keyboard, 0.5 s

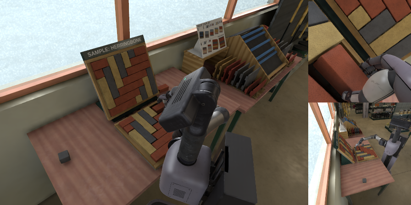R 103 867 950, 1 100 0, -68 0 74, 43, tips 13 12 105, 17 67 105, 3 67 105, -10 67 102. Base. Camera 1720, 4 66 75, 100 -6 0

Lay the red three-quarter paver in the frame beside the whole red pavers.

> d1 f7 x15
